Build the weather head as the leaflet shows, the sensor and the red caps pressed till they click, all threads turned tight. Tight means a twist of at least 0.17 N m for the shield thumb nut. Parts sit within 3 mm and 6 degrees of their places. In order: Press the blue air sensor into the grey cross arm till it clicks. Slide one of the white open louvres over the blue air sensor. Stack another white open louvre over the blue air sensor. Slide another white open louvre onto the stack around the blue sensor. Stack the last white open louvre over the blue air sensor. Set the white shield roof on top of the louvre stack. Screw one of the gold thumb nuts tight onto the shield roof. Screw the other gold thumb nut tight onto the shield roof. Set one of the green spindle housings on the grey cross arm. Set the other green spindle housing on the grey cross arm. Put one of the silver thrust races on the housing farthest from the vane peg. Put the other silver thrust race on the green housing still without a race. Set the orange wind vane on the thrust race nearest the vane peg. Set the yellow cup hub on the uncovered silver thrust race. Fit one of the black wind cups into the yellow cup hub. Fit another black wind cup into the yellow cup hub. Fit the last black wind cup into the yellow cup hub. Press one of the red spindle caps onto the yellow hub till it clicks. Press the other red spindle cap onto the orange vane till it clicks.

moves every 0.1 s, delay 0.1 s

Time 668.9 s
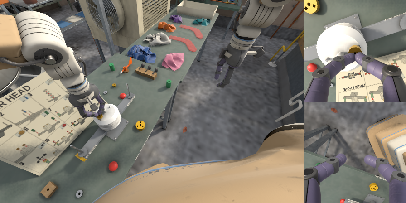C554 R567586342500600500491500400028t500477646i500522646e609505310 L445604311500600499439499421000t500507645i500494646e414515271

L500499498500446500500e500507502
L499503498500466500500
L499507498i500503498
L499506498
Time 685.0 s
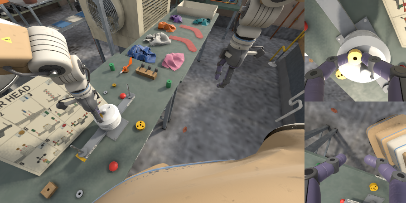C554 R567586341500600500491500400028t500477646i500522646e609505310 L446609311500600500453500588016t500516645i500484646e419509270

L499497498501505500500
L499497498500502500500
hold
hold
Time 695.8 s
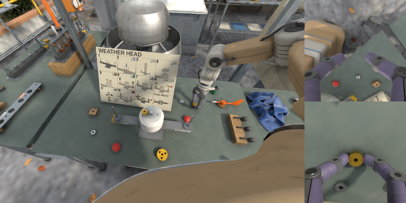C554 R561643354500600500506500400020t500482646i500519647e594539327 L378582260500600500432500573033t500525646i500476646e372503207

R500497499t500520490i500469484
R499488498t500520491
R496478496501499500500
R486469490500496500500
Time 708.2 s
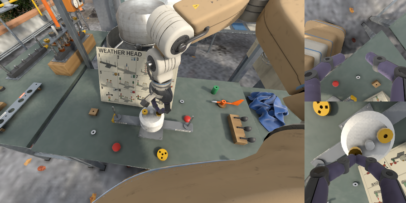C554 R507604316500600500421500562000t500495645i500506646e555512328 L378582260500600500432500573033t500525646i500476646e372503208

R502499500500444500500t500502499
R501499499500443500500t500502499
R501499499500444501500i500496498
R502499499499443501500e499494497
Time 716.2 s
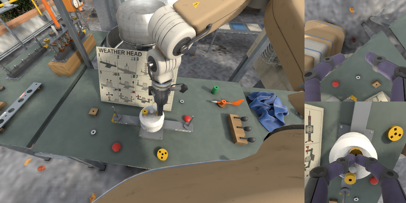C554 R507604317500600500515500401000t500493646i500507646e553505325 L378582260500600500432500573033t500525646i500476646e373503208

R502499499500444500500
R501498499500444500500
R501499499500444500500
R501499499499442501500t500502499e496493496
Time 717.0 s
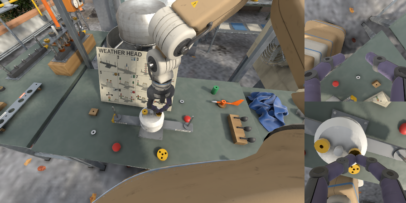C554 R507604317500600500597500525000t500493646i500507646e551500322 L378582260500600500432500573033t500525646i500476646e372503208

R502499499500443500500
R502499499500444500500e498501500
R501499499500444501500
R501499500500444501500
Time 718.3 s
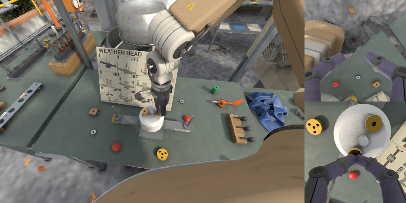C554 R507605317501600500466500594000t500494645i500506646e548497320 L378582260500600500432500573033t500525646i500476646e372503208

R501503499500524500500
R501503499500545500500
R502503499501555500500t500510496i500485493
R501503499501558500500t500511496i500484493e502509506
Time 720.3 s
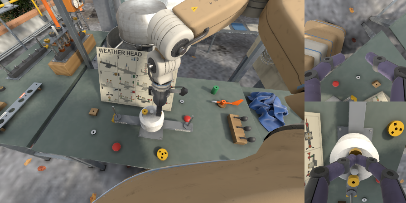C554 R507605317500600500482500402000t500495645i500506646e554510328 L378582260500600500432500573033t500525646i500476646e372503208

R501504500500558499500
R502504500501557500500
R502505500501558500500t500505498i500490496
R502505500500559500500t500506497i500488495e500510503
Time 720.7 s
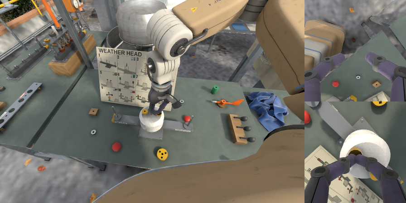C554 R507605317500600500415500447000t500495645i500507646e554512329 L378582260500600500432500573033t500525646i500476646e372503208

R502505500500558500500t500507497i500487495e499508502
R502504500500557500500t500508496i500486494e498502500
R502504500500557500500t500509496i500485493e497499499
R502504499500554500500t500510496i500484493
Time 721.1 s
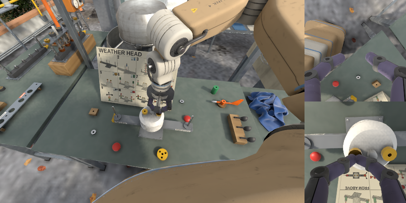C554 R507605317500600500404500528000t500495645i500506646e555513329 L378582260500600500432500573033t500525646i500476646e372503208

R502499499500535500500
R502495499
R501495499500504500500t500510495
R501497499500501500500
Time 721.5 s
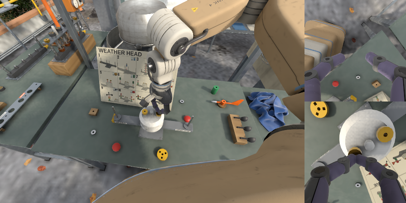C554 R508605317500600500430500572000t500495646i500506646e555513329 L378582260500600500432500573033t500525646i500476646e372503208

Ri500484492
R502499499
R502499499500496500500
R501499499500477500500
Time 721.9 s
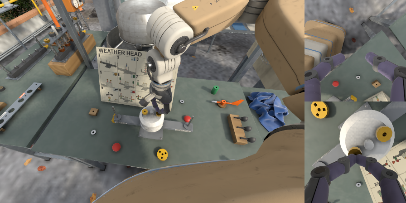C554 R507604316500600500431500572000t500495646i500506646e555513329 L378582260500600500432500573033t500525646i500476646e372503208

R501499499500456501500t500508496i500487494
R501498499500447501500t500502499i500496498e498493497
R502498500500444501500t500501499
R502499500500444500500i500496498
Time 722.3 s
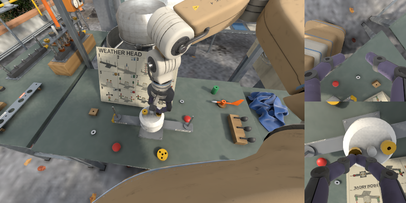C554 R507604316500600500404500527000t500494646i500506647e555511328 L378582260500600500432500573033t500525646i500476646e372503208

R502499499500444500500i500496498e497494497
R501499499500444500500
R501499499499443501500
R501499500499444501500e498493497
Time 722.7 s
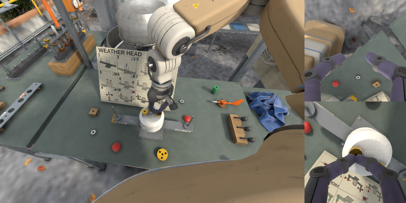C554 R507604316500600501416501446000t500493646i500507646e554508327 L378582260500600500432500573033t500525646i500476646e372503208

R502499500500443501500
R502499499500444500500
R501499499500444500500
R501499500500444501500
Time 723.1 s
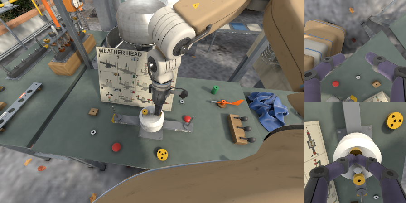C554 R507604316500600500484500401000t500493646i500507646e553506326 L378582260500600500432500573033t500525646i500476646e372503208

R502499499500443501500e498493496
R502499499500443501500
R501498499500444501500
R501499499500444500500t500502498i500497498
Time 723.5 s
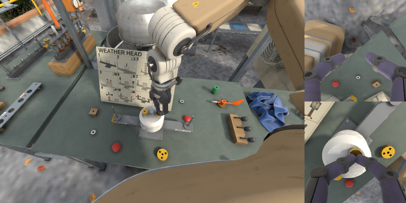C554 R507604316500600500562500422000t500493646i500507646e553503324 L378582260500600500432500573033t500525646i500476646e372503208

R501499499500443500500e495493496
R502499500500443501500t500502499
R502499499500443501500
R502499499500445501500e496494496
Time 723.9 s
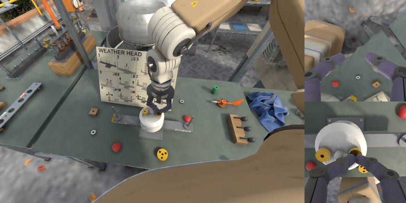C554 R507604316500600500600500495000t500493645i500507646e551501323 L378582260500600500432500573033t500525646i500476646e372503208

R501499499500443500500t500502499
R501499499500443500500e498499499
R501499500499444501500
R502499500499444501500
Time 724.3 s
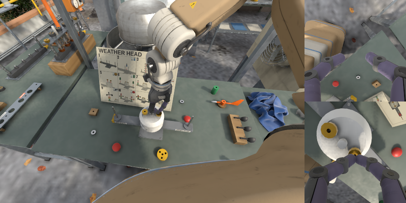C554 R507604316500600500571500570000t500493645i500507646e550499321 L378582260500600500432500573033t500525646i500476646e372503208

R502498500500444501500
R502499499500443500500
R501500499500446500500
R501503499500468501500
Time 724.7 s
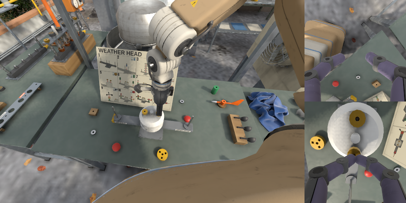C554 R507604316500600500495500600000t500493645i500507646e549497320 L378582260500600500432500573033t500525646i500476646e372503208

R502507499500487500500
R502506499500498500500
Rt500504499i500494498
Rt500508497i500488495
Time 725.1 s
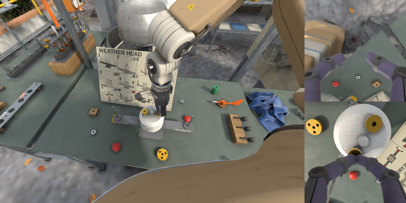C554 R507605317500600500466500594000t500493645i500507645e548498320 L378582260500600500432500573033t500525646i500476646e372503208

Rt500510496i500484493
R501503500500504500500t500510496
R501503500500524500500t500510496
R501503500500545500500
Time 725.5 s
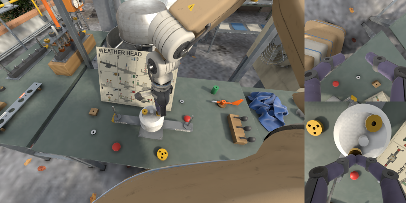C554 R507605317500600500472500596000t500494645i500506645e548498321 L378582260500600500432500573033t500525646i500476646e372503208

R501503500501555500500
R501503500501557500500t500511496i500484493e501508505
R501504500501557500500
R501504501501558499500
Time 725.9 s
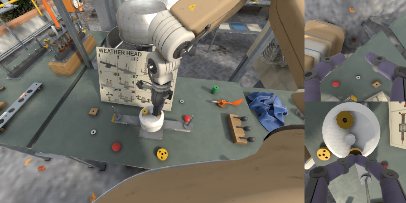C554 R507606316500600500548500588000t500495645i500506645e550500323 L378582260500600500432500573033t500525646i500476646e372503208

R501504501500559499500
R501504501500558500500e502509505
R502504501501558500500e501508504
R502504501501558499500e500509504
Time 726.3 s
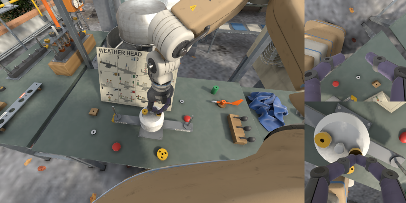C554 R507605317500600499597500522000t500495645i500506646e552503325 L378582260500600500432500573033t500525646i500476646e372503209

R502504501501557499500e499510504
R502504501501557499500e500510505
R503504501500558499500e500510505
R503504501500558500500e501509504
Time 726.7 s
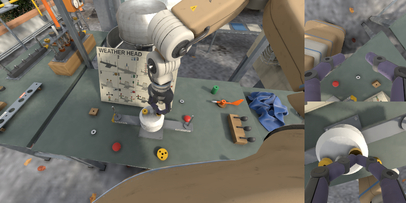C554 R507605317500600500582500443000t500495645i500506646e553506326 L378582260500600500432500573033t500525646i500476646e373503209

R503504500500558499500
R503504500500558499500
R503504500500558499500
R502504500501559499500
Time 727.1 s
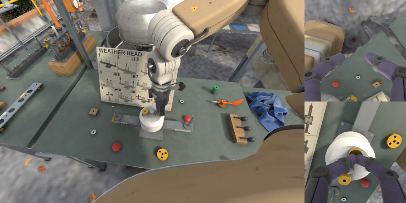C554 R507605317500600500513500401000t500495645i500506646e554509327 L378582260500600500432500573033t500525646i500476646e373502208

R502504499500558499500e499508503
R502504499500559500500e499507502
R502504499500557500500
R502504499500558499500
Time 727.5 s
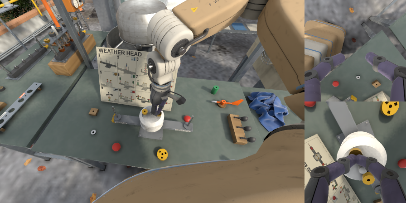C554 R507605317500600500434500425000t500495645i500506646e554511328 L378582260500600500432500573033t500525646i500476646e372503208

R502504499500557499500
R502504499500559500500e499508502
R502504499500558500500
R501504499500558500500e497502500
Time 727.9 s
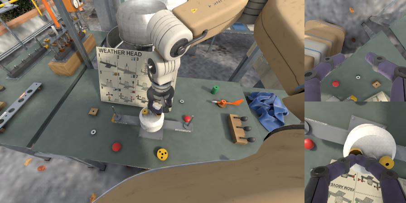C554 R507605317500600500400500497000t500495645i500506646e554514329 L378582260500600500432500573033t500525646i500476646e372503208

R501504499500559500500e497502500
R501503500500555500500e499503501
R501499500500535500500
R501495499500514500500
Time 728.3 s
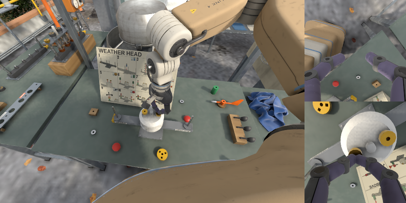C554 R507606317500600500427500568000t500495645i500506646e554514329 L378582260500600500432500573033t500525646i500476646e372503208

hold
hold
R502498499
hold
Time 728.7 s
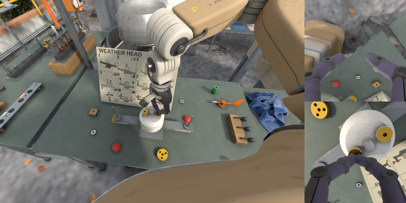C554 R507605316501600500431500572000t500495645i500506646e555513329 L378582260500600500432500573033t500525646i500476646e372503208

hold
hold
R501499499500477501500t500508497i500487495
R501499499500453501500t500502499i500496498
R502499499500444500500t500501499i500496498e498495498
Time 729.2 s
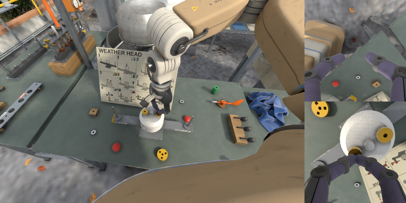C554 R507604316500600500422500563000t500495646i500506646e555513328 L378582260500600500432500573033t500525646i500476646e372503208

R502499499500445500500i500496498
R501499500500444501500i500496498e498493497
R501499500500443501500
R502499499500444500500
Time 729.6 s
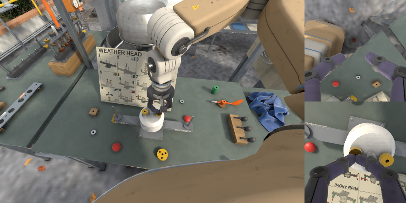C554 R507604316500600500401500485000t500493646i500507646e554510328 L378582260500600500432500573033t500525646i500476646e372503208

R502499499500444500500
R501499499500443500500e497493497
R501499499500444500500
R502499499500443500500
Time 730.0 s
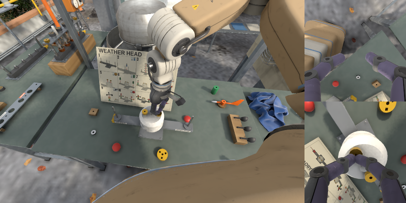C554 R507604316500600500444500417000t500493646i500507646e554508326 L378582260500600500432500573033t500525646i500476646e372503208

R502499500499443501500e499494497
R501498500499444501500
R501498500500443501500
R502499499500443500500
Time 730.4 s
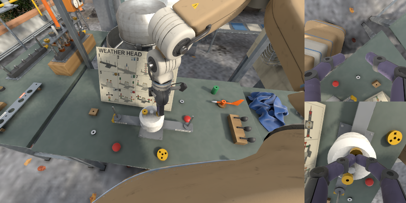C554 R507604316500600500525500403000t500493646i500507646e553505325 L378582260500600500432500573033t500525646i500476646e372503208

R502499499500444500500t500502499e496493496
R501499499500445501500
R501499499500444501500
R502499500500443501500i500497499
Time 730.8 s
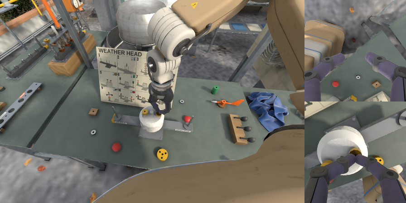C554 R507604316500600500589500454000t500493646i500507646e552502323 L378582260500600500432500573033t500525646i500476646e372503208

R502499499500443501500e496493495
R502499499500443500500
R501498499500443500500
R501499499499444501500e500501501
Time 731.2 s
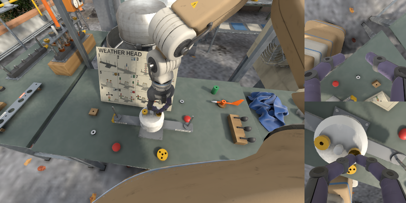C554 R507604316500600500593500536000t500493646i500507646e550499321 L378582260500600500432500573033t500525646i500476646e372503208

R502499500499444501500
R502499500500444501500
R501499499500444501500
R501499499500443500500
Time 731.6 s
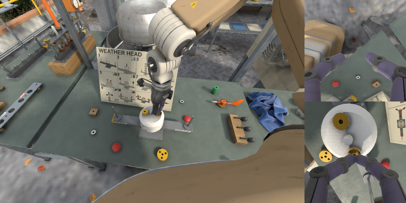C554 R507604316500600500537500593000t500493646i500507646e550499321 L378582260500600500432500573033t500525646i500476646e372503208

R501500499500447500500
R501504499500466501500
R502507500
R502505500500498500500
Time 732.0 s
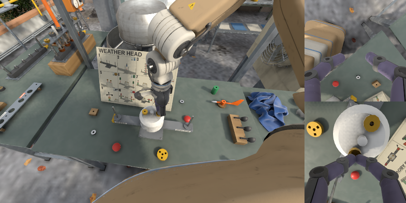C554 R507605316500600500468500595000t500493646i500507646e549498320 L378582260500600500432500573033t500525646i500476646e372503208

Rt500506497i500491496
Rt500510495i500485493
Rt500511495
R502504499500505500500i500485493
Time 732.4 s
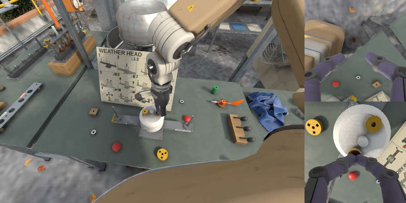C554 R507606317500600500466500594000t500494645i500506646e548498321 L378582260500600500432500573033t500525646i500476646e372503208

R502503498500524500500
R502503499500544500500i500485493
R502503499500555500500i500485494
R502503499500557500500t500510496i500484493e500508504
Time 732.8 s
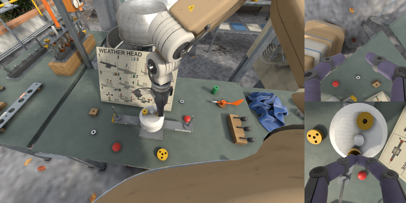C554 R507606317500600500498500600000t500495644i500506645e549499322 L378582260500600500432500573033t500525646i500476646e372503208

R502503499500557499500
R501503499500557499500
R501504499500557500500
R501504499501558500500
